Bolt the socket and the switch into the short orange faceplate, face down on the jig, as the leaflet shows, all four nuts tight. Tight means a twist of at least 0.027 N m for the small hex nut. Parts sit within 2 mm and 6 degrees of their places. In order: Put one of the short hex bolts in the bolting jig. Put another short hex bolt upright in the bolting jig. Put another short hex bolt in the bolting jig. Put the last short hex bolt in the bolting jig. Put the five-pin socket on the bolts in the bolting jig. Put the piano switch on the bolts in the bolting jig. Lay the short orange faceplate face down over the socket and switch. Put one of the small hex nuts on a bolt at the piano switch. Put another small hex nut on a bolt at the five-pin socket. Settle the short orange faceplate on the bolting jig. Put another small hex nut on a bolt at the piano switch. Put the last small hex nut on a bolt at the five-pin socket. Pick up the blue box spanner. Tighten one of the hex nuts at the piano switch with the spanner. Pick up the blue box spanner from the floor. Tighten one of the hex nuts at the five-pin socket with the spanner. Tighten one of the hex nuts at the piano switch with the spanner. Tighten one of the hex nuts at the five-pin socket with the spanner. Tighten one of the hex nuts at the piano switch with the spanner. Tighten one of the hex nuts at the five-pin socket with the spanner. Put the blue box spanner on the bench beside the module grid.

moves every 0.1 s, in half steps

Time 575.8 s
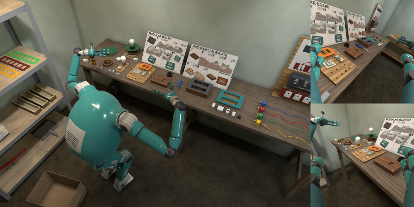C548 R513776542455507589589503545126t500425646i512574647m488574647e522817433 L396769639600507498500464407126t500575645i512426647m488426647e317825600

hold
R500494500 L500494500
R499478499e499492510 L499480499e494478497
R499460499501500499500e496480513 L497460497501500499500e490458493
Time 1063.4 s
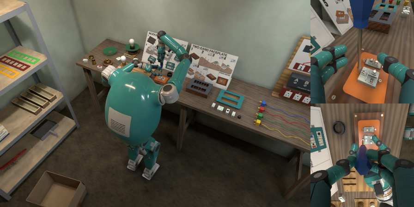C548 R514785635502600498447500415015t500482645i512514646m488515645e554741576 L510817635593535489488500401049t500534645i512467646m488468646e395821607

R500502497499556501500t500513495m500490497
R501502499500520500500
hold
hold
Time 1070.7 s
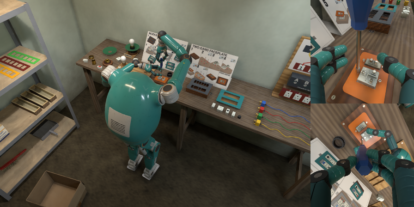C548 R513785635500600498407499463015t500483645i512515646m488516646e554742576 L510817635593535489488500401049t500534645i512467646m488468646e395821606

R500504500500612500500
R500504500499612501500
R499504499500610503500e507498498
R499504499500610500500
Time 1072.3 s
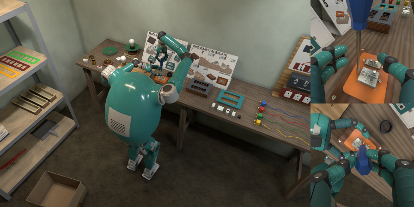C548 R513785635500600503595500530015t500483645i512515646m488516646e556737574 L510817635593535489488500401049t500534645i512467646m488468646e395821606

R501504501500604500500e496490499
R501504501500564500500
R500502500500522500500
hold
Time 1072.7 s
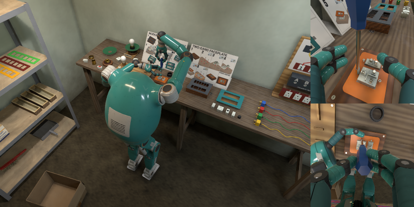C548 R513785635501600502596499471015t500483645i512515646m488516646e555736574 L510817635593535489488500401049t500534645i512467646m488468646e395821606

hold
R501498501
R501496501500492500500
R500496500500454500500
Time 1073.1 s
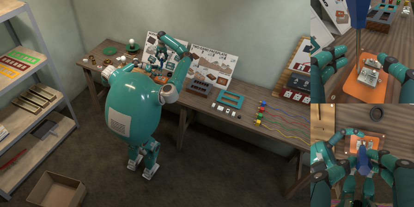C548 R513785635501600502596499473015t500483645i512515646m488516646e555735574 L510817635593535489488500401049t500534645i512467646m488468646e395821606

R499498499500412500500
R499498499500394500500
R500500500499390499500
R499500499499390499500e500500500
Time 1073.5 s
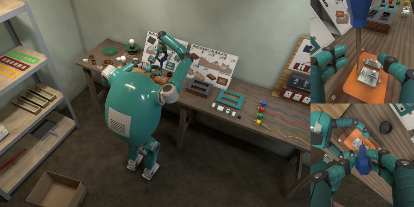C548 R513784635499600502590500543015t500483645i512515646m488516646e556738574 L510817635593535489488500401049t500534645i512467646m488468646e395821606

R499500499500390500500
R500498500500390500500
R501500499500390500500
R499502499500390500500
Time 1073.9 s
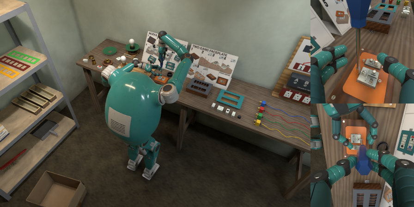C548 R513784635498600501539500592015t500483645i512515646m488516646e556739574 L510817635593535489488500401049t500534645i512467646m488468646e395821606

R499500499501390499500
R500500500500390497500e496500502
R501500499499390499500
R501500499500390500500
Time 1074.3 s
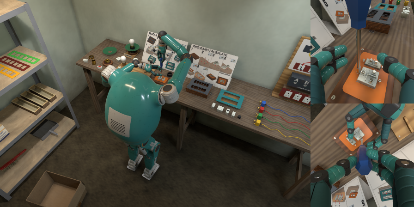C548 R513784635497600499449500586015t500483645i512515646m488516646e556740575 L510817635593535489488500401049t500534645i512467646m488468646e395821606

R501498499500390500500
R503500500500390497500e494498503
R501500501500390497500
R500500500500388500500
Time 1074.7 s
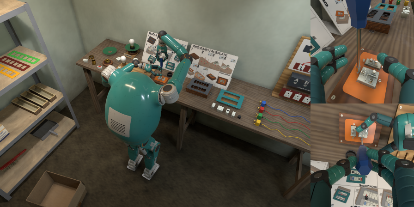C548 R513784635499600498402500521015t500483645i512515646m488516646e555741575 L510817635593535489488500401049t500534645i512467646m488468646e395821607

R500500500500388500500
R501500501499390499500e494498500
R501500501500390497500
R499498501501390499500t500512495m500488495
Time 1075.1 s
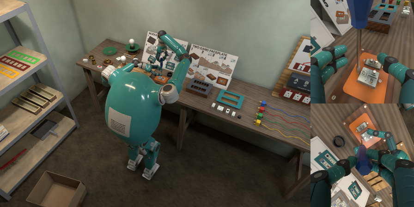C548 R513784635501600497413499451015t500483645i512515646m488516646e554741576 L510817635593535489488500401049t500534645i512467646m488468646e395821607

R500502500500390500500
R500500500499390499500e500498500
R501500501499390499500
R500498503500390500500
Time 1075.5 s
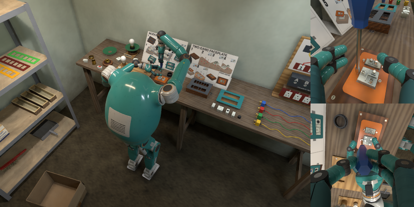C548 R513784635502600499488499401015t500483645i512514646m488516646e554741576 L510817635593535489488500401049t500534645i512467646m488468646e395821607

R499500501500398500500
R500500500501436499500
R500500500500476500500
hold
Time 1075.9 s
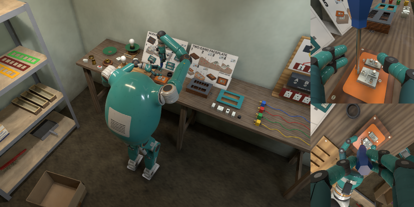C548 R513784635502600500537499407015t500483645i512514646m488516646e554742576 L510817635593535489488500401049t500534645i512467646m488468646e395821607

hold
hold
R501502499
R501504499
R500506500500508500500
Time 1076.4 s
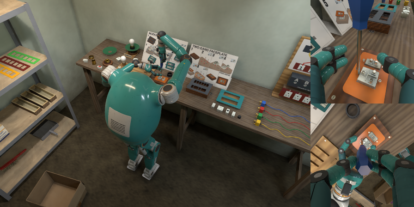C548 R513785635502600500537499407015t500483645i512514646m488516646e555743576 L510817635593535489488500401049t500534645i512467646m488468646e395821607

R500504500500546500500e499494499
R500502500500586500500
R501502499500606500500
R500504497499610501500
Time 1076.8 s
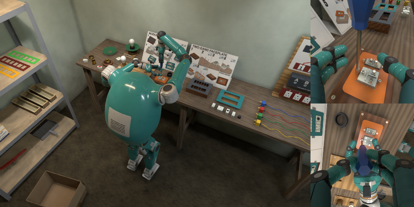C548 R513785635502600498474499404015t500483645i512514646m488516646e554742576 L510817635593535489488500401049t500534645i512467646m488468646e395821606

R499502499499610501500e500498500
R499502499500610500500
R500502500500612500500
R500502500501610501500
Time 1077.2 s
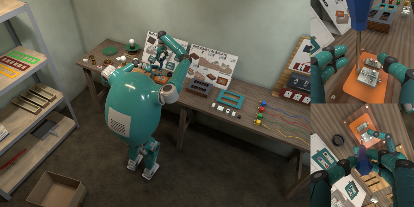C548 R513785635500600497411499454015t500483645i512514646m488516646e554742576 L510817635593535489488500401049t500534645i512467646m488468646e395821607

R499502499501610501500e506496497
R499502499499610501500
R500502500499610501500
R500502500500610500500e506498497
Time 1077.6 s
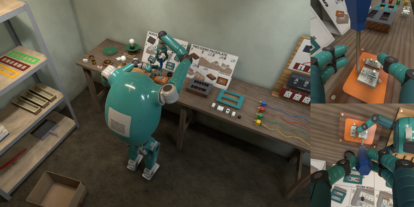C548 R513785634498600498406499535015t500483645i512514646m488516646e555742575 L510817635593535489488500401049t500534645i512467646m488468646e395821606

R500502500501610501500
R499502501501610501500
R499502501499610501500e504494496
R499502501499610501500
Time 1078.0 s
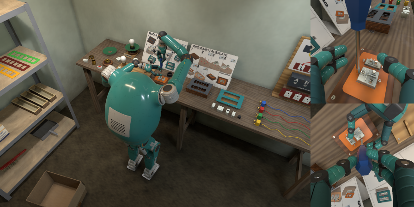C548 R513785635497600500462499593015t500483645i512514646m488516646e556741575 L510817635593535489488500401049t500534645i512467646m488468646e395821607

R500502500500610500500
R500502500501610501500
R501502501501610501500e503492497
R500502503500612500500
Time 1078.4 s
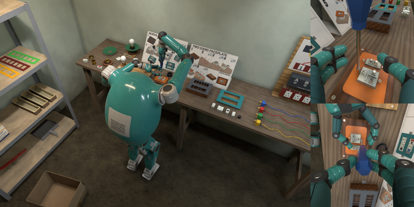C548 R513785635498600502543499590015t500483645i512514646m488516646e557740574 L510817635593535489488500401049t500534645i512467646m488468646e395821606

R500502503500610500500
R501502501500610503500e500492500
R501502501501610501500
R501502501500610500500
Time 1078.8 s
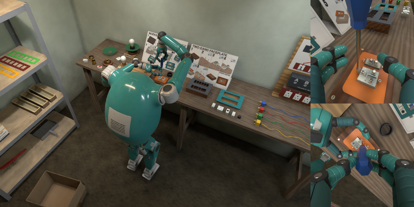C548 R513785635500600503596499530015t500483645i512514646m488516646e556738574 L510817635593535489488500401049t500534645i512467646m488468646e395821606

R500502500499610501500
R500502500500602503500e497490500
R500502500500564500500
R503502500500524500500
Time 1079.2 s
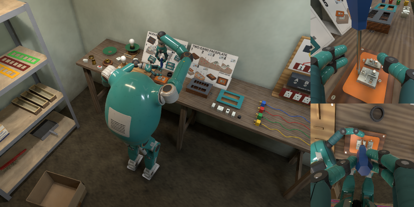C548 R513785635501600502596499471015t500483645i512514646m488516646e556736574 L510817635593535489488500401049t500534645i512467646m488468646e395821606

R500502500500504500500
hold
R500500500
R500498500
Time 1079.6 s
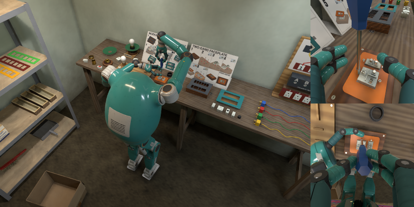C548 R513785635501600502595499470015t500483645i512514646m488516646e556736574 L510817635593535489488500401049t500534645i512467646m488468646e395821606

R500494500500492500500
R500494500500454500500
R500496500500412500500
R499500499500394500500
